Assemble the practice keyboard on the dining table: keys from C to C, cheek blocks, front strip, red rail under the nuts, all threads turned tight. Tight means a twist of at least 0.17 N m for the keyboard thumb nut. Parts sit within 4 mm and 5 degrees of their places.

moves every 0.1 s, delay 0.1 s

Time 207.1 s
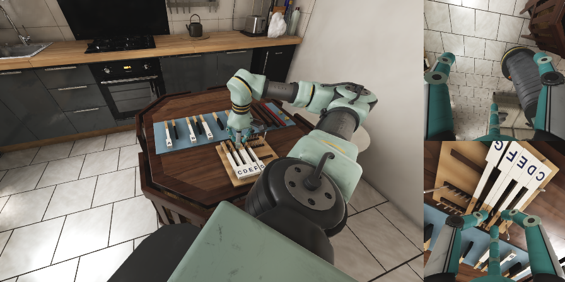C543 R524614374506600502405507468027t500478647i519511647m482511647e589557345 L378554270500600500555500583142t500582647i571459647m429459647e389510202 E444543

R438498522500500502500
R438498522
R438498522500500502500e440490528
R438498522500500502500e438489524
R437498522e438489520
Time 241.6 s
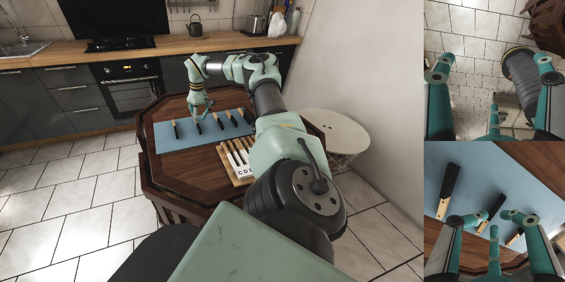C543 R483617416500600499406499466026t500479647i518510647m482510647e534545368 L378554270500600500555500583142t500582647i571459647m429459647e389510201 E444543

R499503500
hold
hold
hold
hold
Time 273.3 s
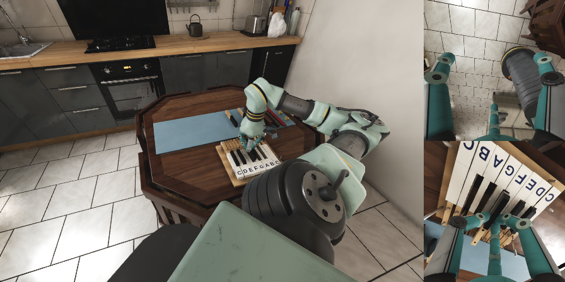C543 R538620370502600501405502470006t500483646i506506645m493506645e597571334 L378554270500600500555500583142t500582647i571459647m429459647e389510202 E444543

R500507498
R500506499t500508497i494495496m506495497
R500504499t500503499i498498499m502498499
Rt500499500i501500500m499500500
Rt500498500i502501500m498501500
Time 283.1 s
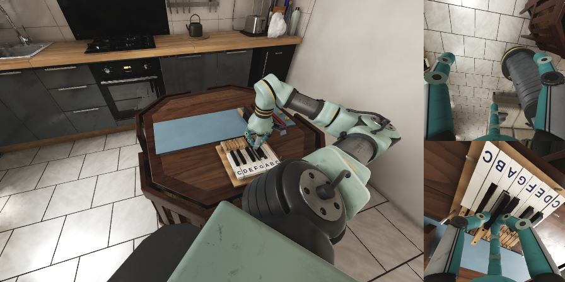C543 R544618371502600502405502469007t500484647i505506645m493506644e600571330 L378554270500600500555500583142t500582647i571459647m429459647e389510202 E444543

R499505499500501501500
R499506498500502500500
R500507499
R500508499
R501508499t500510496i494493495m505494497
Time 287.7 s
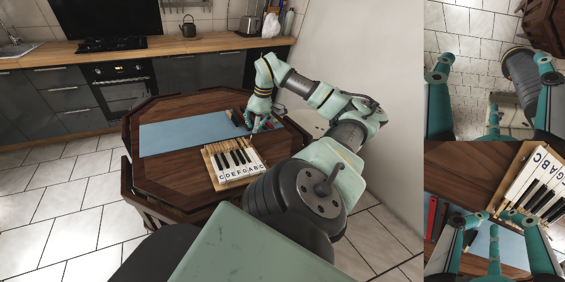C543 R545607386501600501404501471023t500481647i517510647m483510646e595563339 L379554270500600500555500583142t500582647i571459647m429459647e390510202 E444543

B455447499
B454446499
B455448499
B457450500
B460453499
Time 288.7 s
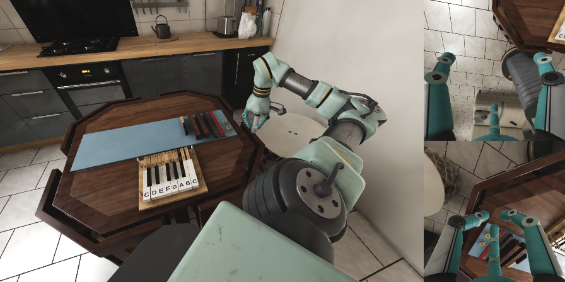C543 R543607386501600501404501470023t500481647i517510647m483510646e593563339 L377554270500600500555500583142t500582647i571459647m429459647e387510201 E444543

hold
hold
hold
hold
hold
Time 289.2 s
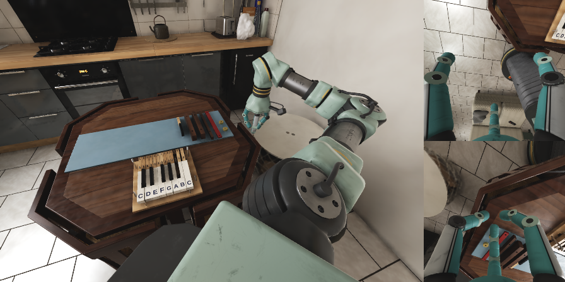C543 R544607386501600501404502470023t500481647i517510647m483510646e594563339 L377555270501600500555500583142t500582647i571459647m429459647e389510202 E444543

hold
hold
hold
hold
hold
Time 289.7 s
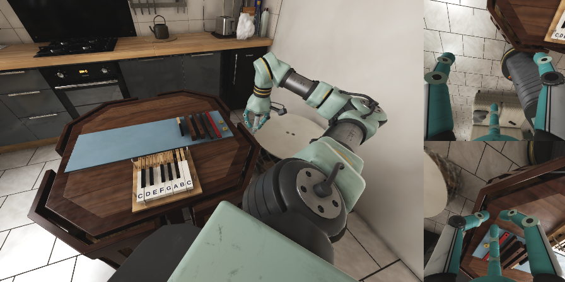C543 R544607386501600501404501471023t500481647i517510647m483510646e594563339 L378554270500600500555500583142t500582647i571459647m429459647e389510202 E444543

hold
R493498501t500498499i501501500m498501500
R484498504
R467498510
R455498514
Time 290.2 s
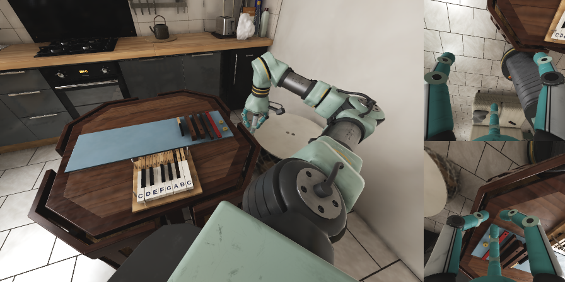C543 R541607387501600501404501470025t500479646i517510647m482510646e592563341 L378554270500600500555500583142t500582647i571459647m429459647e389510202 E444543

R445498518500499500500
R442498518
R441498519
R441498518500500501500
R441498518
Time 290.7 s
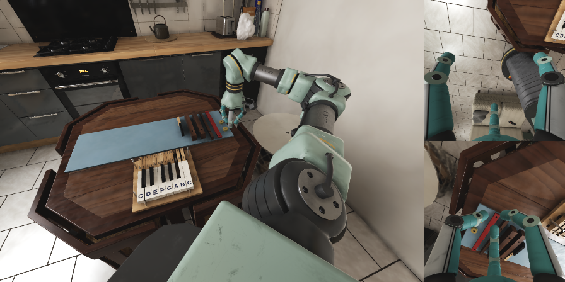C543 R518607395501600501405501470026t500479646i518510647m482511646e576555355 L378555270500600500555500583142t500582647i571459647m429459647e389510202 E444543

R441498518e443479524
R441498519
R441497519501499501500
R441498519
R441499518
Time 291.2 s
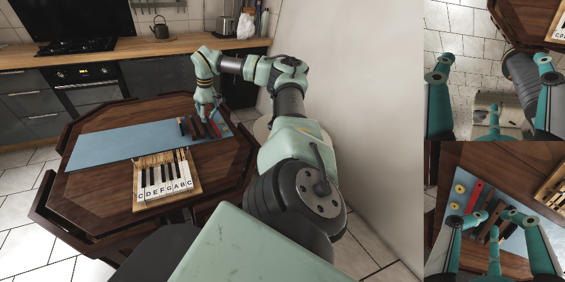C543 R491607404501600500405501470026t500479646i518510647m482511646e550546365 L378555270500600500555500583142t500582647i571459647m429459647e389510201 E444543

R442500518
R444504517500499501500
R453515515
R465526511
R480529506
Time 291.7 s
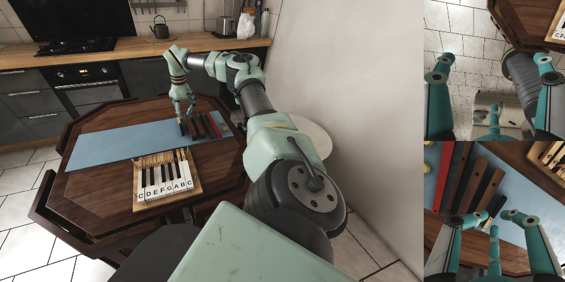C543 R465609412500600500405500468026t500479646i518510647m481511646e520546368 L378555270500600500555500583142t500582647i571459647m429459647e389510201 E444543

R492524502
R498514499
R501506498
hold
hold
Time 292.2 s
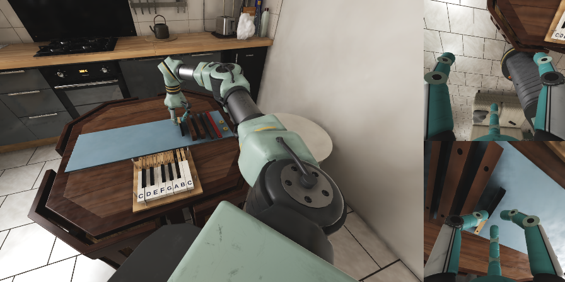C543 R459619414500600500405500468026t500479646i518510647m481511646e512552367 L379554270500600500555500583142t500582647i571459647m429459647e389510201 E444543

hold
hold
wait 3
R501498498
R502498498
hold
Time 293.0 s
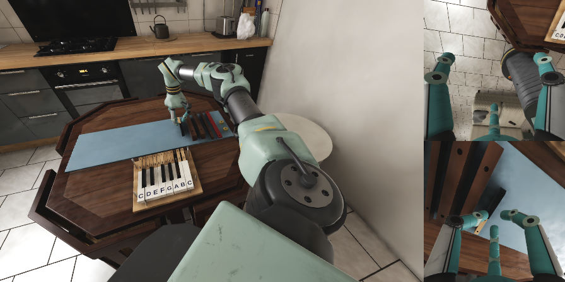C543 R460620414500600500405500468026t500479646i518510647m481511646e513552367 L378555270500600500555500583142t500582647i571459647m429459647e389510201 E444543

hold
hold
R501502498
R501506498
R502514497
R501517498
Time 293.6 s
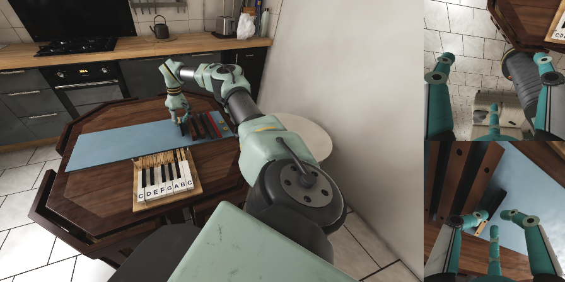C543 R460621414500600500405500468026t500479646i518510647m481511646e513552367 L378554270500600500555500583142t500582647i571459647m429459647e389510201 E444543

R501517498
R500512498
R500506498500500500500
hold
R501499498
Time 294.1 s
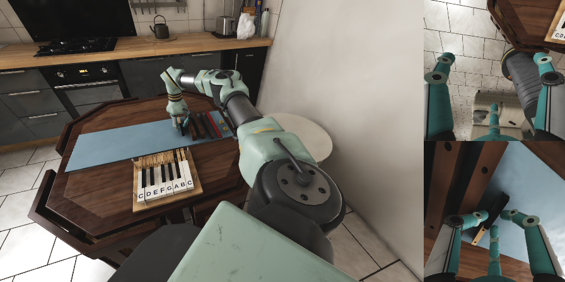C543 R460628414500600500405500468026t500479646i518510647m481511646e513556367 L378555270500600500555500583142t500582647i571459647m429459647e389510201 E444543

Rt500503500i496498500m503498500
Rt500504500i496497500m504498500
Ri496497500m504498500
Rt500504501i495497500m504498500
Rt500504501i495497500m504498500
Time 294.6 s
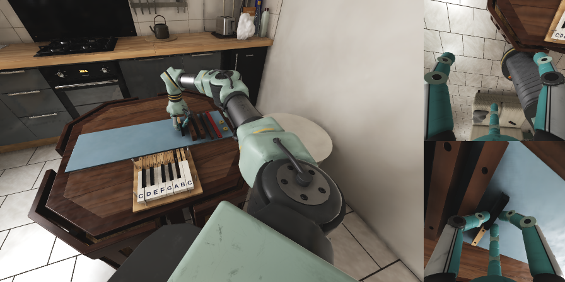C543 R460628414500600500405500468018t500482646i514508647m485509647e512556367 L378554270500600500555500583142t500582647i571459647m429459647e389510201 E444543

Rt500499500i499500500m504497500
Rm505497500
Rm505497499
Rm505496500
Ri499499499m501499499
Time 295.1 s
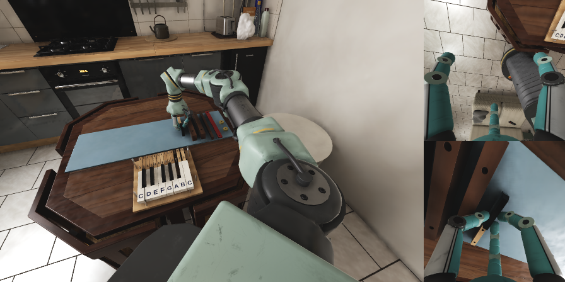C543 R460628414500600500405500468014t500481647i512508647m491506647e512556367 L378555270500600500555500583142t500582647i571459647m429459647e389510201 E444543

Rt500505498i494496497m504497497
Rt500509496i490494494m508494494
Rt500511495i489493493m510493493
Ri493494495
Ri495495497m508493495
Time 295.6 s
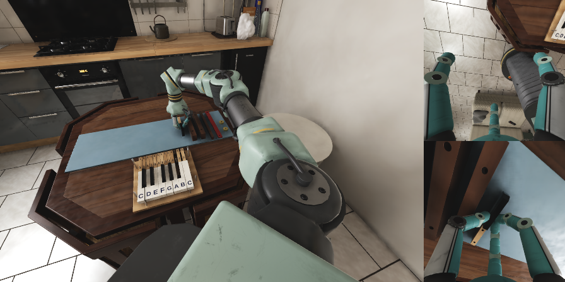C543 R460628414500600500405500468007t500483646i507505644m494505645e513556367 L378554270500600500555500583142t500582647i571459647m429459647e389510201 E444543

Ri495494497m507492495
hold
hold
R501495498
R501492498
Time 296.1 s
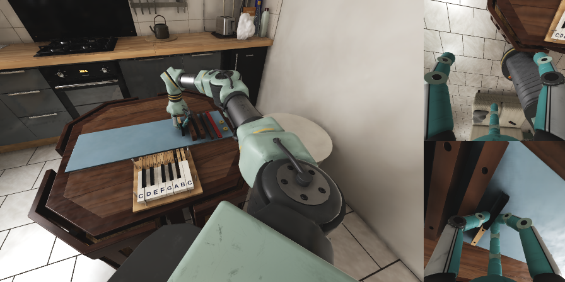C543 R460628414500600500405500468006t500483646i507505644m494505645e513556367 L378554270500600500555500583142t500582647i571459647m429459647e389510201 E444543

R501485498t500510495m506491495
R500479495
R501470485
R502464472t500510496i496493497m506491495
R504470456
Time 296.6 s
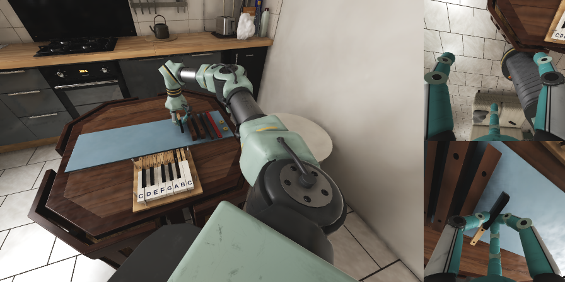C543 R460620411500600500405500468006t500483646i507505644m494505645e515553367 L378555270500600500555500583142t500582647i571459647m429459647e389510201 E444543

R505482444500500499500
R506493436
R506497434e522497500
R505498434t500511495i497494497m505491496
R505498433500500500500
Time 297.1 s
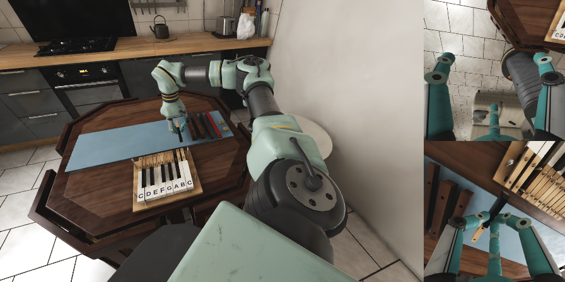C543 R463614386501600501405501468006t500482646i507504644m494504645e530548368 L378555270500600500555500583142t500582647i571459647m429459647e389510201 E444543

R505498433
R506499434500500499500
R505499439
R505499445m503492496
R503503461
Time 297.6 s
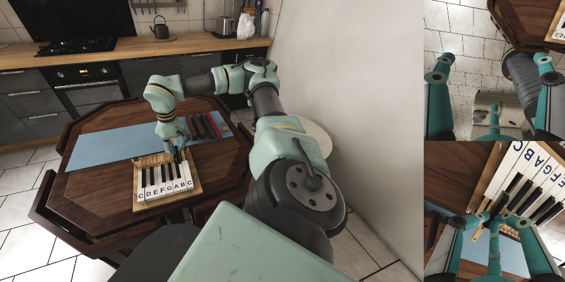C543 R465614357501600502405502468006t500482646i507504644m494504645e534548368 L378555270500600500555500583142t500582647i571459647m429459647e389510202 E444543

R502507476
R501507490i498494497
R501505496
hold
hold
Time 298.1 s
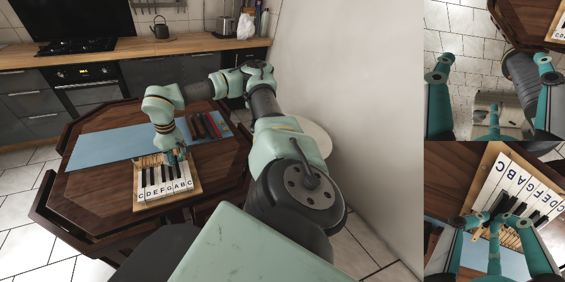C543 R466617349501600501405502468006t500482646i507504644m494504645e532550368 L378555270500600500555500583142t500582647i571459647m429459647e389510202 E444543

hold
hold
Rt500512494i499494498
hold
hold
hold
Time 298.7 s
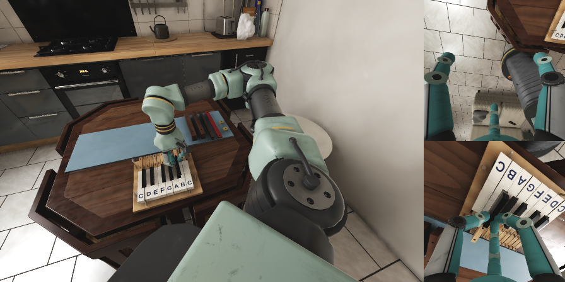C543 R466617349501600501405502468006t500482646i507504644m494504645e533550368 L378555270500600500555500583142t500582647i571459647m429459647e389510202 E444543

R500499499
hold
R499499499
hold
hold
hold
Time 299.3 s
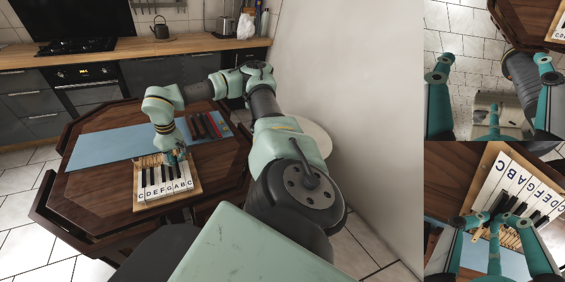C543 R466617349501600501405502468006t500482646i507504644m494504645e532550368 L378555270500600500555500583142t500582647i571459647m429459647e389510202 E444543

R501498499502500503500
R501498498503500506500
R501500498
R500503498
R499505499500501501500
R499506499500502500500
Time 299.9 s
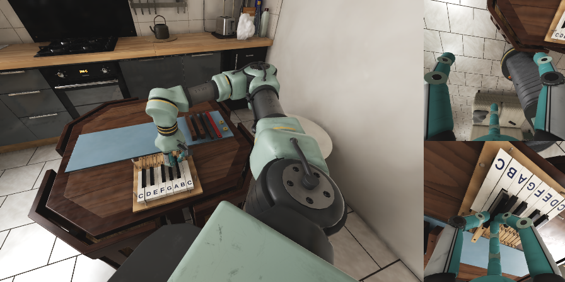C543 R466618349496600503405497468006t500482646i507504644m494504645e535551368 L378555270500600500555500583142t500582647i571459647m429459647e389510202 E444543

R499507499e495500500
R500507499
R500509499
R500509499t500509496i499496499m502495498
R500507499t500503499i500498500m501498500
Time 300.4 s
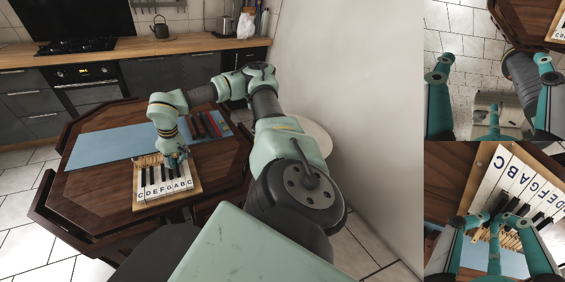C543 R466621349496600503405497470006t500482646i508504644m494504645e534551368 L378554270500600500555500583142t500582647i571459647m429459647e390510202 E444543

Rt500499500i501500500m499500500
Rt500498500i502501500m498501500
Rt500497500i503502500m497501500
Rm497501500
Ri503501500m497501500
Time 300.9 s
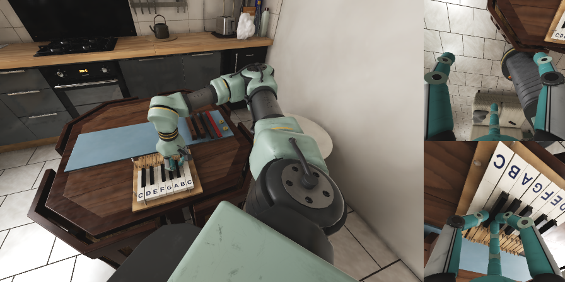C543 R465623349496600503405497470011t500479647i510505645m493505645e534552368 L378554270500600500555500583142t500582647i571459647m429459647e390510202 E444543

Rt500501500i504502501m493504501
Rt500503500
hold
R500497498m497502500
Ri501501500
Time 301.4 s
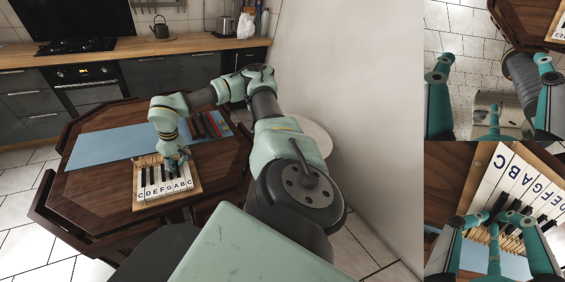C543 R466623349496600503405497470018t500480647i514507645m486507646e534552368 L378554270500600500555500583142t500582647i571459647m429459647e390510202 E444543

Rm498502500
hold
hold
R500491500m499503501
R500483503t500496499i505503500m495505501
R503474512t500492500i509506501m491506501
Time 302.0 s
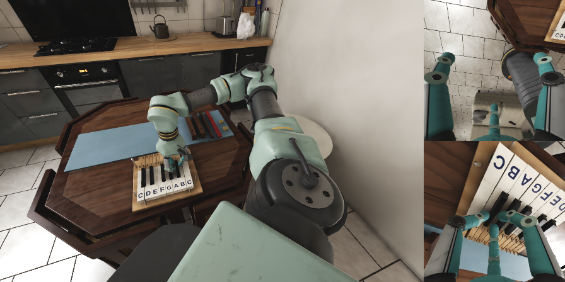C543 R465622349496600503405497470019t500481647i514508645m485509645e534552368 L378554270500600500555500583142t500582647i571459647m429459647e389510202 E444543

R507471524m493504501
R510478539m496502500
R512487551499500499500
R514496558m499500500
R514498560
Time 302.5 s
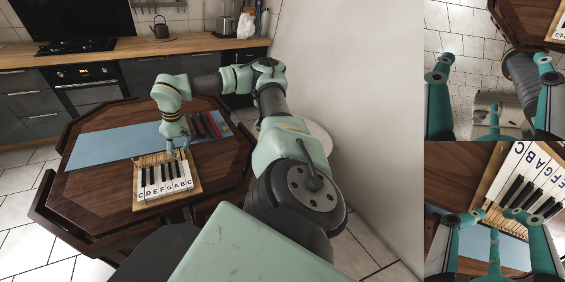C543 R468612362496600503405497470038t500473647i523513646m477514646e540548368 L378554270500600500555500583142t500582647i571459647m429459647e389510202 E444543

R514499560500499499500e501498500
R513498560500499499500e495497501
R513498560e492496501
R514499559500500499500
R514498559
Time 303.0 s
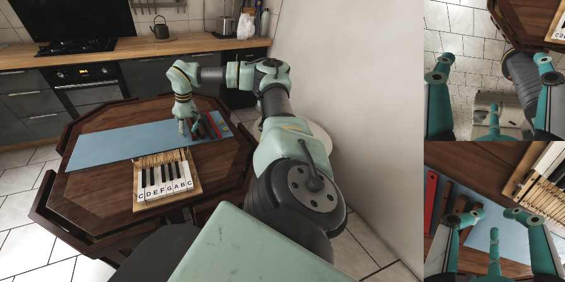C543 R474613390498600501405498469038t500473647i523514646m477514646e542549367 L378555270500600500555500583142t500582647i571459647m429459647e389510202 E444543

R514497558500500499500
R512499554
R511501546500499499500
R507507530
R504511516
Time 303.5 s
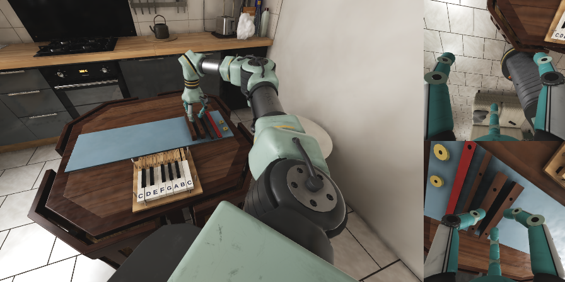C543 R479613416499600499405499469038t500473647i523514646m477514646e532548368 L378554270500600500555500583142t500582647i571459647m429459647e389510201 E444543

R502510505
R501506500
hold
hold
hold
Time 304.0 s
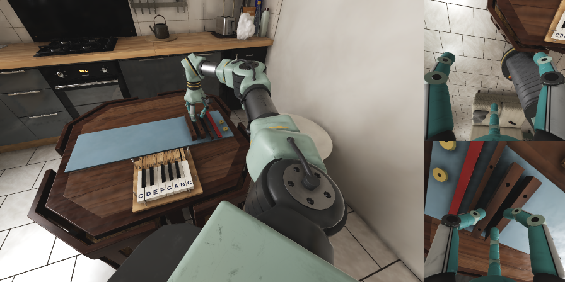C543 R480618421500600500405499468038t500473647i523514646m476514646e528550368 L378554270500600500555500583142t500582647i571459647m429459647e389510201 E444543

hold
hold
R500502499
R500507499
R500514499
R500518499
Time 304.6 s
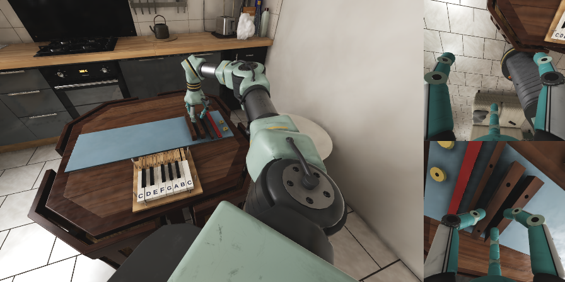C543 R480620421499600500405499468038t500473647i523514646m476514646e528551368 L378554270500600500555500583142t500582647i571459647m429459647e389510201 E444543

R501518499
R501513499
R501506499501501500500
R500501498
R500499498
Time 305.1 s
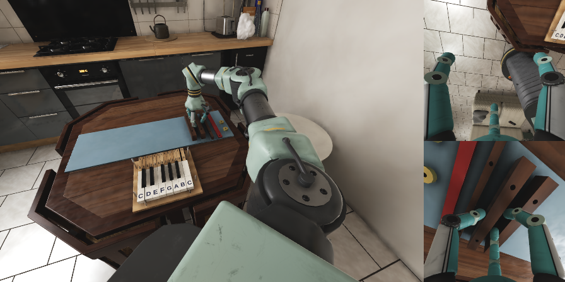C543 R480626421500600500405500469038t500473647i523513646m476514646e527555368 L378554270500600500555500583142t500582647i571459647m429459647e389510201 E444543

Rt500505500i497498500m503498500
Ri496498500m504498500
Rt500501500i496498500m504498500
Ri496498500m504497500
Ri501500500m504497500
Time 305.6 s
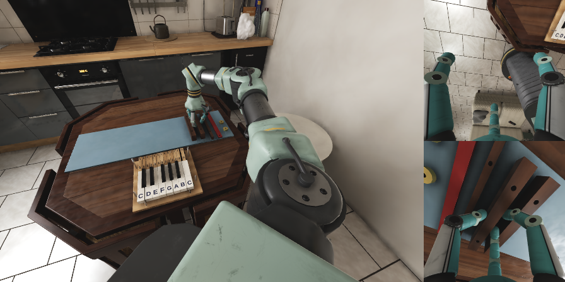C543 R480627421500600500405500469032t500475647i520512647m480512647e527555368 L378554270500600500555500583142t500582647i571459647m429459647e389510201 E444543

Rm504497500
Rm505497500
Rt500502499i499499499m501499499
Rt500511496i488493495m510494494
Rt500519492i479488489m519488488
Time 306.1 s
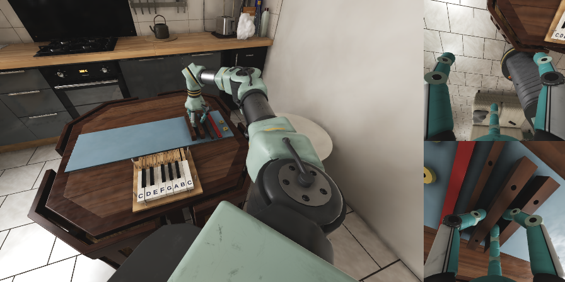C543 R480627421500600500405500469029t500475647i520512646m484510647e527555368 L378554270500600500555500583142t500582647i571459647m429459647e389510201 E444543

Rt500522489i476485485m523485484
Rt500522489i484487490m516485488
Rt500524488i491487493m510484491
Rt500523489i492486493m509483491
Rt500522489i493485493m508482491
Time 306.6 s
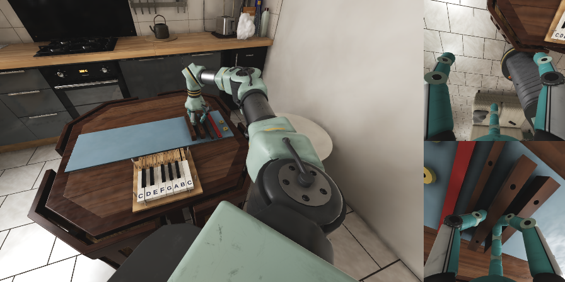C543 R480627421500600500405500469014t500477646i507509642m495509642e527555368 L378554270500600500555500583142t500582647i571459647m429459647e389510201 E444543

hold
hold
Ri494485493m506482491
hold
R500497498t500524489i496484494m505481492
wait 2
Rt500525487i497484494m504481492
hold
Ri498484495m502480493
R501496498
R501494498i499484495
